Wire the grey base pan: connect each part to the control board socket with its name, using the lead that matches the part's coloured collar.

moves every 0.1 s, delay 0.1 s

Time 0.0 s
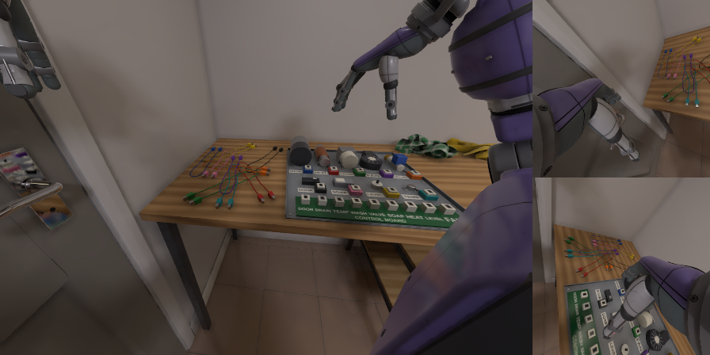C530 R552517354500600500435500576096t515488623i521606624m504606625r487607622e599529309 L440502305500600500565500424096t515512623i521394624m504394625r487393622e418489231 E460531

hold
Lm500502500
Li498500500m500519499r500511501
Li496500500m500544485r500542494
Li495500500m502556462r502564467
Lm502543456r503553448
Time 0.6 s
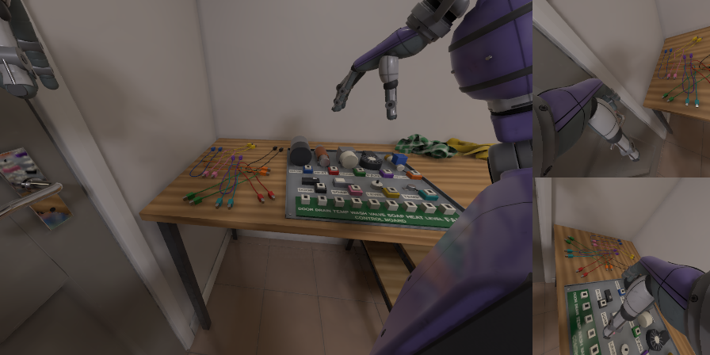C530 R552517354500600500435500576096t515488623i521606624m504606625r487607622e599529309 L440501305500600500565500424087t515512623i518395624m504426618r487421621e418489231 E460531

Li498500500m502519468r503525455
Lm501505486r501504475
Lm500501494r500500491
Lm500500495r500500496
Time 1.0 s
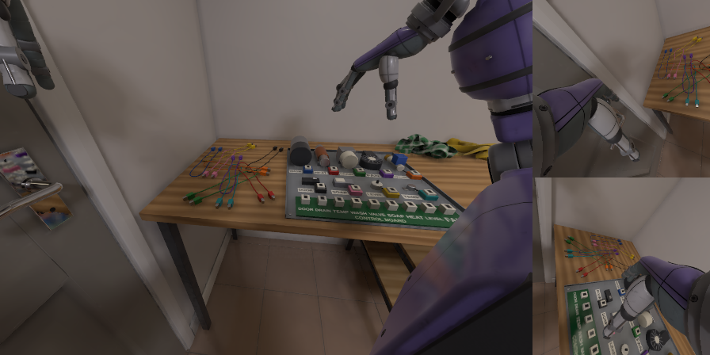C530 R552517354500600500435500576096t515488623i521606624m504606625r487607622e599529309 L440501305500600500565500424072t515512623i516395624m506457579r490460569e418489231 E460531

Rm500498500
Ri498500500m500481499r500489501
Ri496500500m500456485r500458494
Ri495500500m502444462r502436467
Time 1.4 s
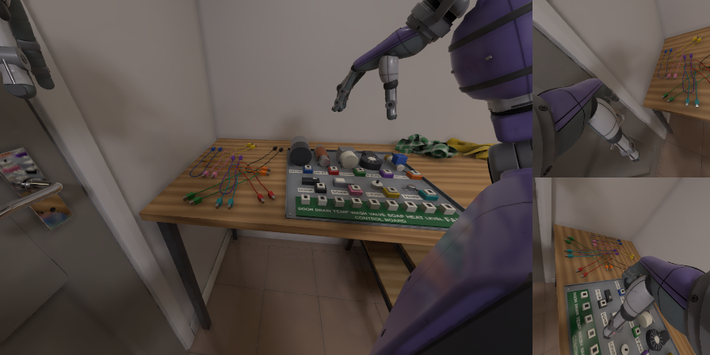C530 R552517354500600500435500576096t515488623i520606624m504595625r487600622e599529309 L440501305500600500565500424072t515512623i516395624m506456574r490460567e418489231 E460531

Rm502457456r503448447
Ri498500500m502481468r502476456
Rm501495486r501496478
Rm500499493r500499493
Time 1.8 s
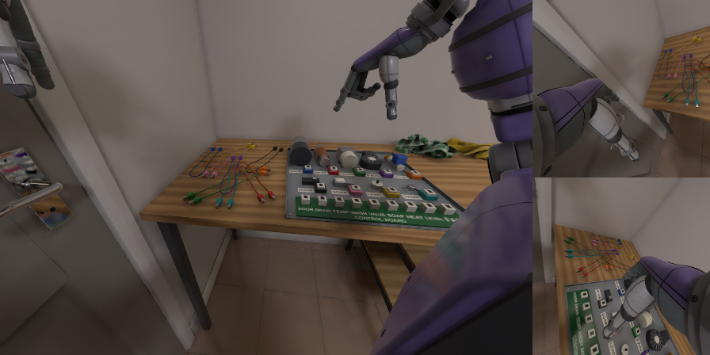C530 R552517354500600500435500576071t515488623i516604624m506544580r490540572e599529309 L440501305500600500565500424072t515512623i516395624m506456574r490460567e418489231 E460531

Rm500500495r500500495
B501499498
B505497491
B510495482
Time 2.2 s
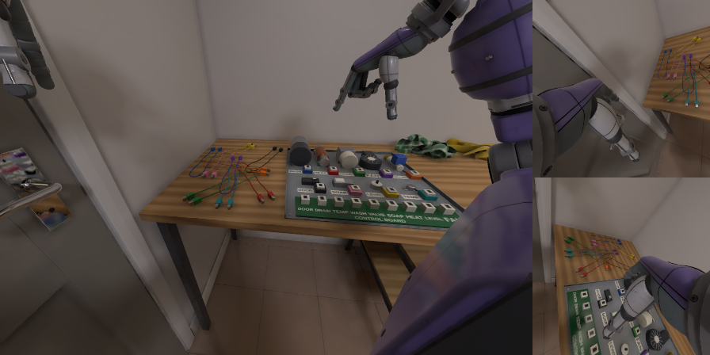C530 R552517354500600500435500576072t515488623i516605624m506544575r490540567e599529309 L440501305500600500565500424072t515512623i516395624m506456574r490460567e418489231 E460531

B514492472
B519489463
B523486454
B528483446
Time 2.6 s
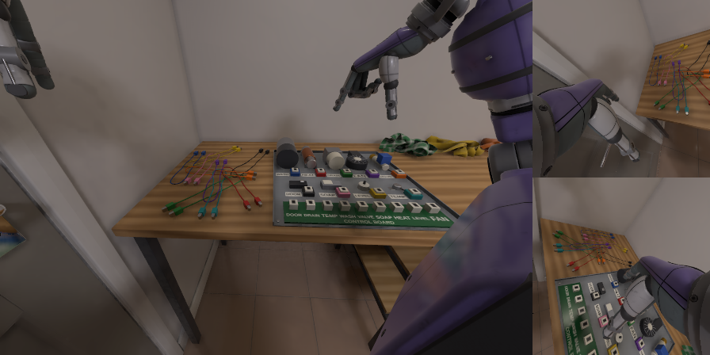C530 R552517354500600500435500576072t515488623i516605624m506544574r490540567e598529309 L440501305500600500565500424072t515512623i516395624m506456574r490460567e418489228 E460531

B531480439
B534478434
B536476428
B539475422
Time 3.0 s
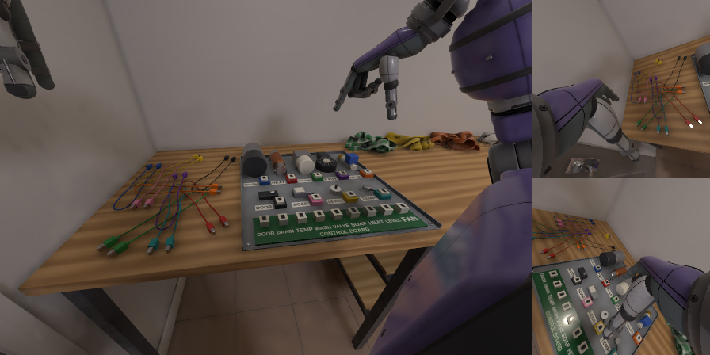C530 R552517354500600500435500576072t515488623i516605624m506544574r490540567e597529309 L440501305500600500565500424072t515512623i516395624m506456574r490460567e418489226 E460531

B540474420
B541473418
B542472415
B543472414
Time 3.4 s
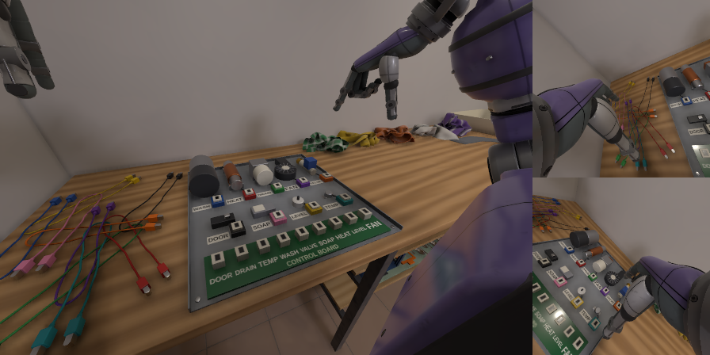C530 R552517354500600500435500576072t515488623i516605624m506544574r490540567e597529309 L440501305500600500565500424072t515512623i516395624m506456574r490460567e419489225 E460531

B541472417
B540473419
B539474422
B538476425
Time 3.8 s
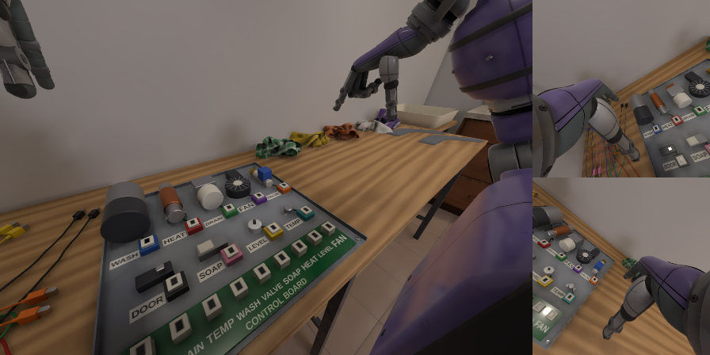C530 R552517354500600500435500576072t515488623i516605624m506544574r490540567e597529309 L440502305500600500565500424072t515512623i516395624m506456574r490460567e418488226 E460531

B535477429
B533479434
B529482442
B526484449
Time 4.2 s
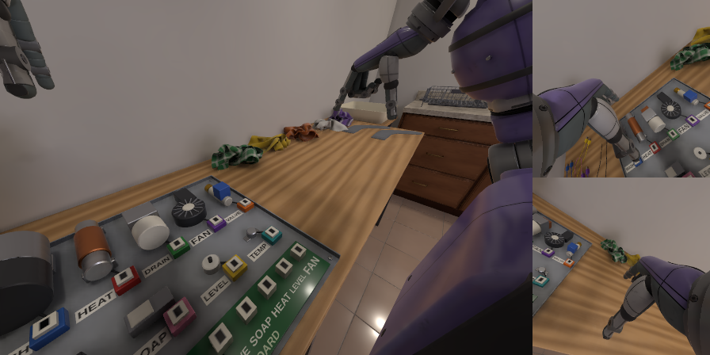C530 R552517354500600500435500576072t515488623i516605624m506544574r490540567e598529309 L440502305500600500565500424072t515512623i516395624m506456574r490460567e418488227 E460531

B522487458
B518490466
B513492475
B508495484
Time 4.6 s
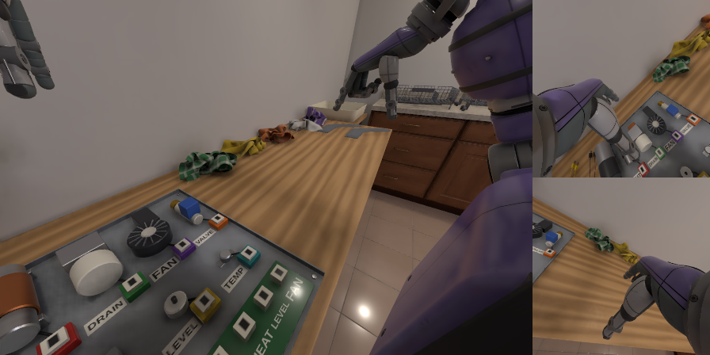C530 R552517354500600500435500576072t515488623i516605624m506544574r490540567e599529309 L440502305500600500565500424072t515512623i516395624m506456574r490460567e419488229 E460531

hold
hold
hold
R500499500 L500499500 B500500499
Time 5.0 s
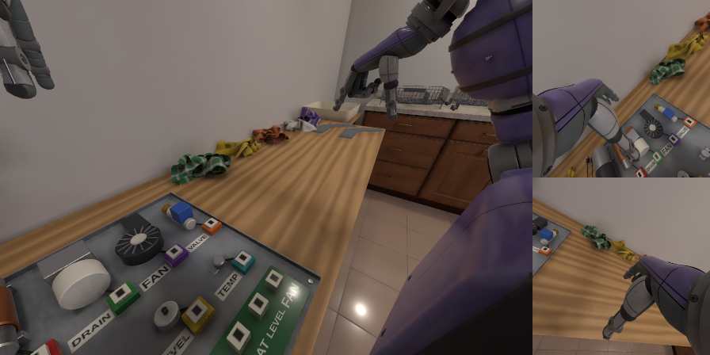C530 R552517354500600500435500576072t515488623i516605624m506544574r490540567e600529309 L440501305500600500565500424072t515512623i516395624m506456574r490460567e419488231 E460531

R501496500e500495499 L501495501e501496500
R501490500e501490499 L501490500e502491500
R500484499e502484498 L501484498e502486499
R500480499e502480497 L500480499e503482499
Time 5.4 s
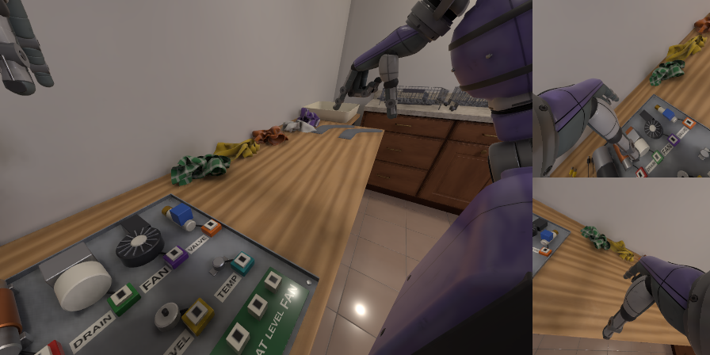C530 R552516354500600500435500576072t515488623i516605624m506544574r490540567e599529309 L440501305500600500565500424072t515512623i516395624m506456574r490460567e419489231 E460531

R500476500e502475497 L500476500e504479499
R500473500e502471496 L500473500e506477499
R500475500500500500500e503473496 L501475500e505478499
R500476499501500501500e503475496 L500476500e504478498
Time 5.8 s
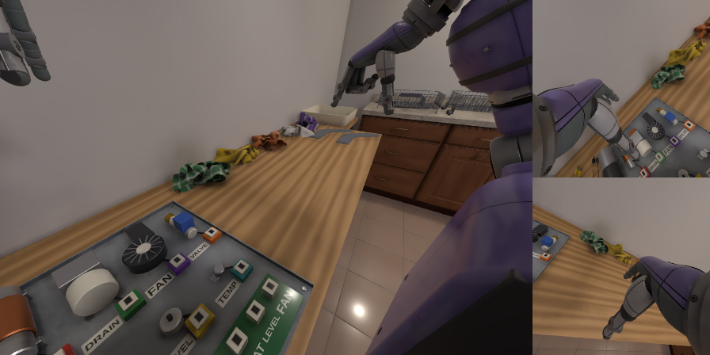C530 R551514356500600500435500576072t515488623i516605624m506544574r490540567e599527309 L439499306500600500565500424072t515512623i516395624m506456574r490460567e419489232 E460531

R500479500e503477497 L500478500501500501500e503480498
R500479500e502477497 L500479500e503480498
R501480500e502478497 L500481499e502481498
R500481500e502479498 L500481500e502481498
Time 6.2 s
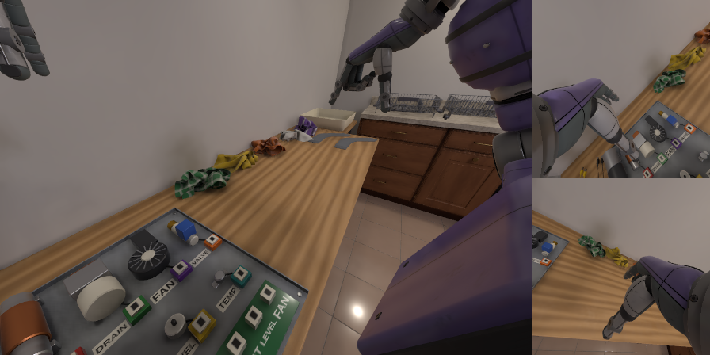C530 R549514357499600501435499576072t515488623i516605624m506544574r490540567e599525309 L438498308499600501565501424072t515512623i516395624m506456574r490460567e420489233 E460531

R500479500e502477497 L500478500e503479498
R500479500e502477497 L500479500e503479498
R500478500e503475496 L500477499e504478498
R500478499e503475496 L501478500e504478498
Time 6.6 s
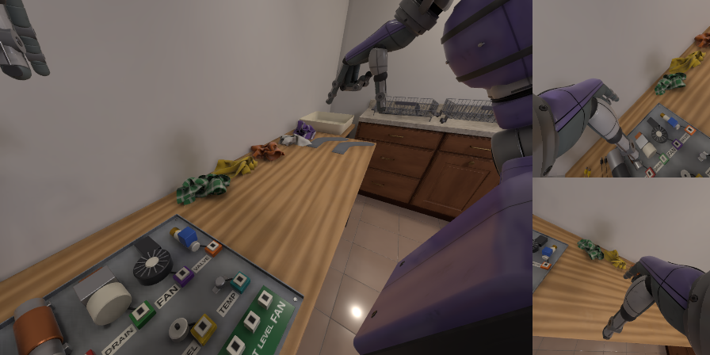C530 R548514358499600501435499576072t515488623i516605624m506544574r490540567e598525310 L437498309499600501565501424072t515512623i516395624m506456574r490460567e420489234 E460531

R501477499e504475495 L501477500e504477497
R501477500e504474495 L501477500e504476496
R500477500e504474494 L500477499e504477496
R500478500e504474494 L500478499e504478496
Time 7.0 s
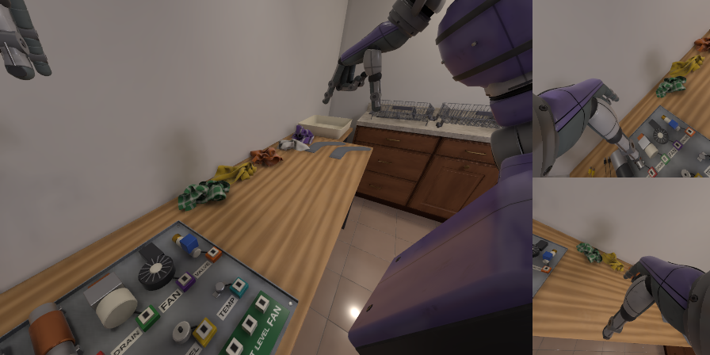C530 R547514360499600501435499576072t515488623i516605624m506544574r490540567e598523310 L435498311499600501565501424072t515512623i516395624m506456574r490460567e419489235 E460531

R500478500501500500500e505474493 L500478500e505477496
R500479499e506473492 L501478500e505477495
R500478499e506471491 L501478500e506476495
R500480500e506471491 L500480500e506477494
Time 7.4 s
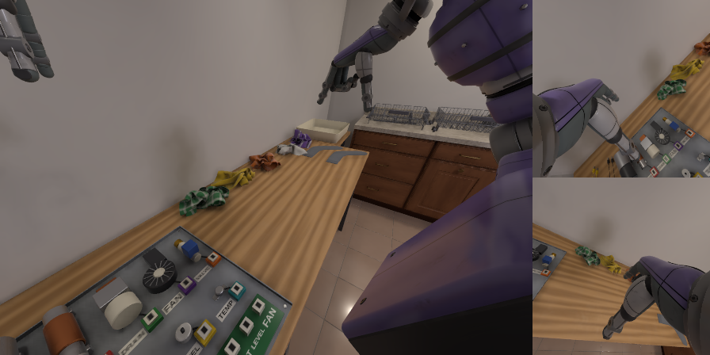C530 R544515363499600501435498576072t515488623i516605624m506544574r490540567e597522310 L433499314499600501565501424072t515512623i516395624m506456574r490460567e419490237 E460531

R500479501e507468490 L499480500e507477494
R500481501e508467489 L499482500e507478494
R499485501499500500500e508467488 L499486501e508479493
R499491501e506473490 L498492502e507486495
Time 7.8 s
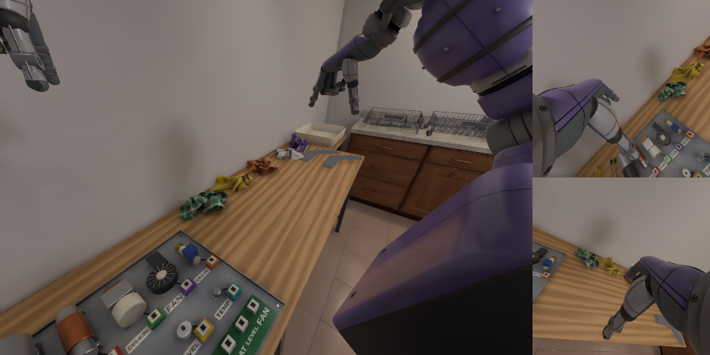C530 R539518369499600501435499576072t515488623i516605624m506544574r490540567e595520311 L428502319499600501565501424072t515512623i516395624m506456574r490460567e418491240 E460531

R498497502e503484494 L497498503499500499500e504494499
R498502503499500500500 L497504503
R499500502500500500500
hold
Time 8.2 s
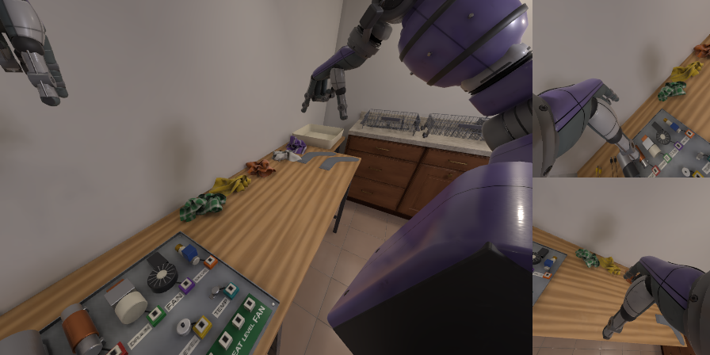C530 R536521372500600499435501576072t515488623i516605624m506544574r490540567e594515311 L425506323500600499565499424072t515512623i516395624m506456574r490460567e417492241 E460531

R501497498
hold
E504501
E522507
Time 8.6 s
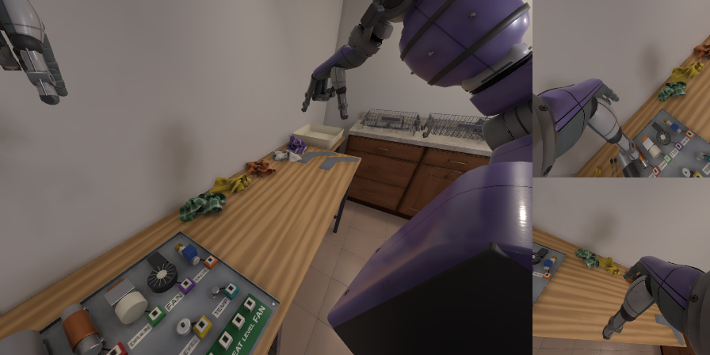C530 R536521372500600500435500576072t515488623i516605624m506544574r490540567e594515311 L425505323500600500565500424072t515512623i516395624m506456574r490460567e417492241 E460531

E551516
E585527
E617537
E639544
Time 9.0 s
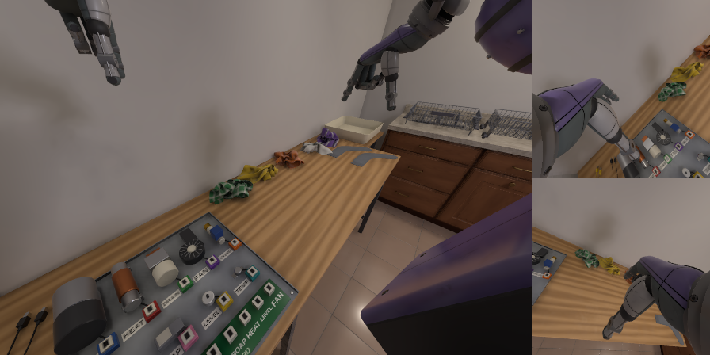C534 R567519361500600500453500589072t515488623i516605624m506544574r490540567e610514289 L447504338500600500546500411072t515512623i516395624m506456574r490460567e422490260 E472535

E651548
E651548
E638543
E613535
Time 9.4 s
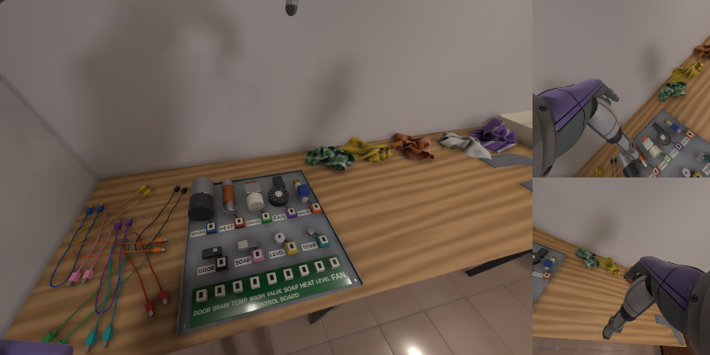C545 R630516300500600500514500599072t515488623i516605624m506544574r490540567e623510216 L519500351500600500486500401072t515512623i516395624m506456574r490460567e453487302 E508546

E581525
hold
hold
hold
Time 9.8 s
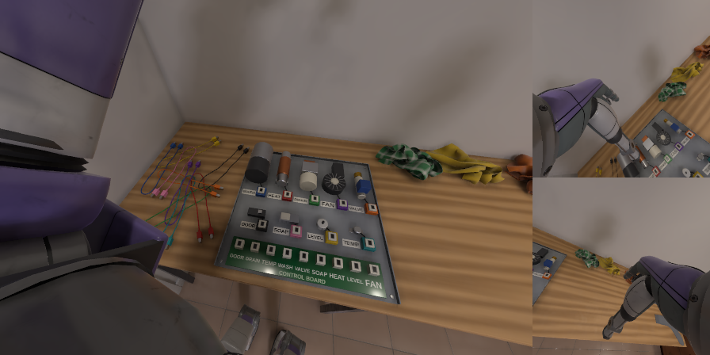C551 R645514255500600500546500589072t515488623i516605624m506544574r490540567e611509178 L558498339500600500454500411072t515512623i516395624m506456574r490460567e479485315 E527552

hold
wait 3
L501500500
L503501499499500499500
L506504497497500496500
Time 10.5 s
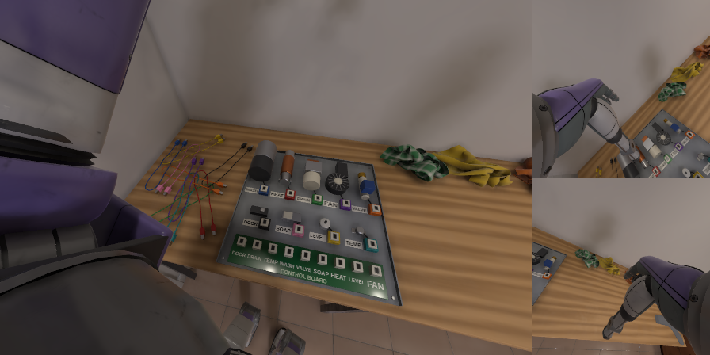C552 R646514253500600500547500588072t515488623i516605624m506544574r490540567e610509176 L559498338500600500453500412072t515512623i516395624m506456574r490460567e480485316 E528552

L511508494494500493500
L516511492490500490500
L521514489486500487500
L524515485483499485500
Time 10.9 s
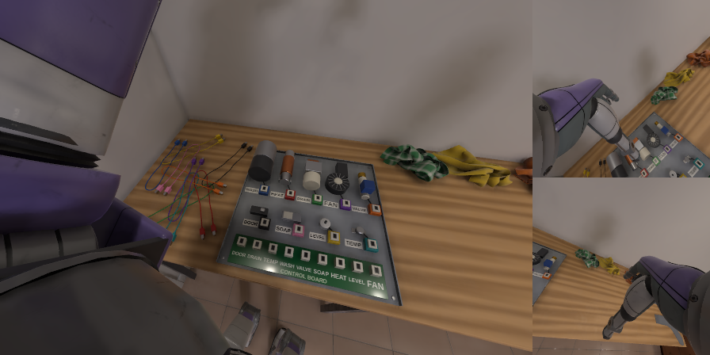C552 R646514253500600500547500588072t515488623i516605624m506544574r490540567e610509176 L564501336509599492453497412072t515512623i516395624m506456574r490460567e481488318 E528552

L526514481479498482500
L528512478474497480500
L528509476468496479500
L526504475463495478500
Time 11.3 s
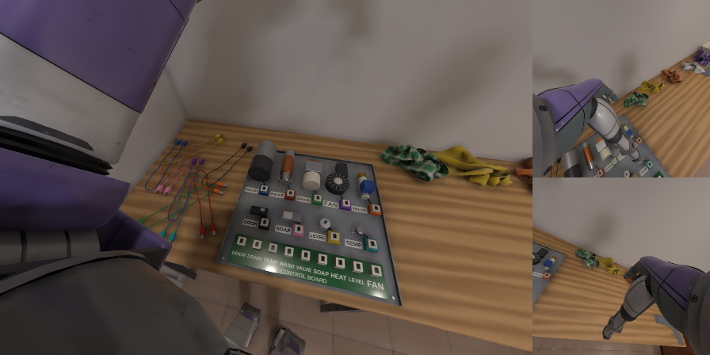C552 R646514253500600500547500588072t515488623i516605624m506544574r490540567e610509176 L576507327533587464453482414072t515512623i516395624m506456574r490460567e481497323 E528552

L524498475458493477500
L519491479452491478500
L513484486447491480500
L506479495441490481500
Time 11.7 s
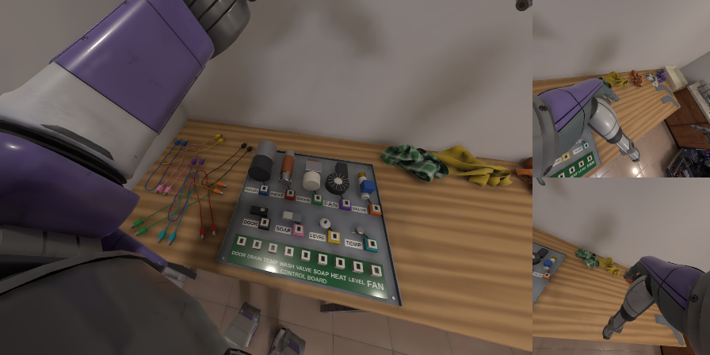C552 R646514253500600500547500588072t515488623i516605624m506544574r490540567e610509176 L587504316559540430450450429072t515512623i516395624m506456574r490460567e481513328 E528552

L498475507436491482500
L489474520432492483500
L480477534429494484500
L471483548427496485500
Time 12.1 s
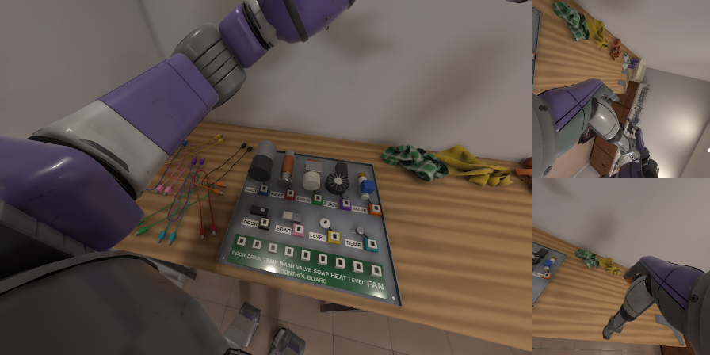C552 R646514253500600500547500588072t515488623i516605624m506544574r490540567e610509176 L587491318569459440439423483072t515512623i516394624m506456574r490460567e477534331 E528552

L463493561423499485500e481559491
L454505571422502483500e480560485
L446520575423504480500e477558481
L439533576425505477500e474553477
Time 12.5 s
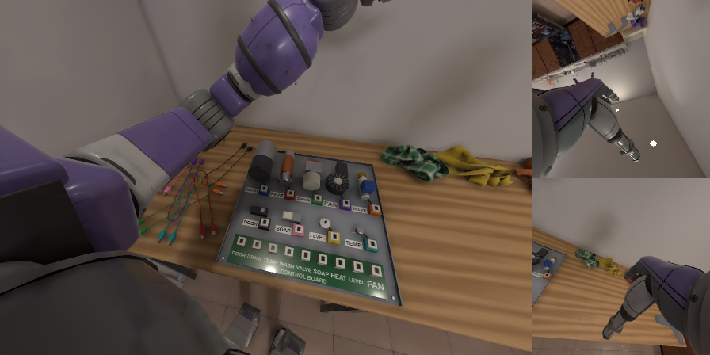C552 R646514252500600500547500588072t515488623i516605624m506544574r490540567e610509176 L572486345556418516425459552072t515512623i516394624m506456574r490460567e469556328 E528552

L434548573427506474500e473551472
L428559569428505470500e471547468
L425567560433503466500e471542466
L421574552437500463500e471538464
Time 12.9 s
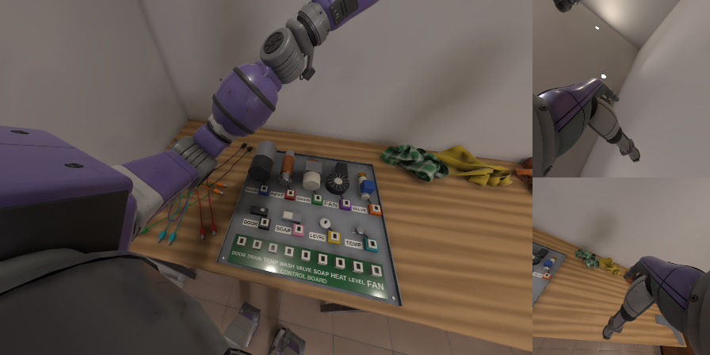C552 R646514253500600501547500588072t515488623i516605624m506544574r490540567e610509176 L544506378536459584432550554072t515512623i516394624m506456574r490460567e457577318 E528552

L418575542443495460500e472532464
L415577533446490458500e473527464
L416574521453486459500e475521466
L418573510458482459500e476517466
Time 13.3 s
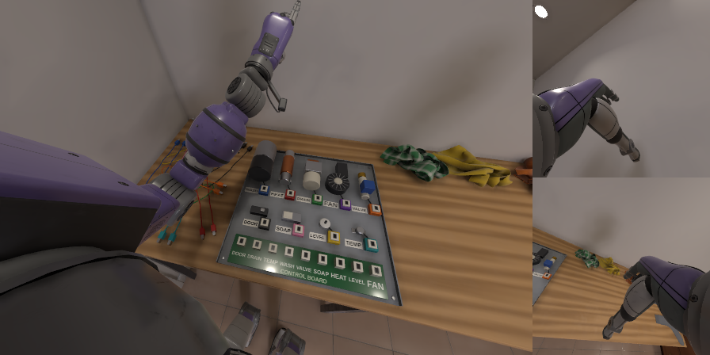C552 R646514253500600500547500588072t515488623i516605624m506544574r490540567e610509176 L510539396528522594477596485072t515512623i516394624m506456574r490460567e444590304 E528552

L422568499464479462500e477513468
L426563491469477465500e478510470
L428560484473475467500e478508471
L434552478478474470500e480505473
